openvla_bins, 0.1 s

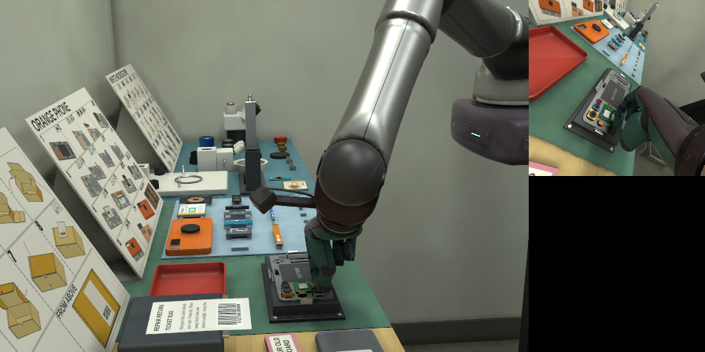R 79 159 880, 1 95 30, -8 -30 95, 0, tips 17 40 105, 19 51 106, 7 44 64, -9 41 57, -21 40 52. Base. Camera 406, -2 -97 -25

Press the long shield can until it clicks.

128 129 128 128 128 128 0 128 128 128 128 128 128 128 128 128 128 128 128 128 129 127 128 128 128
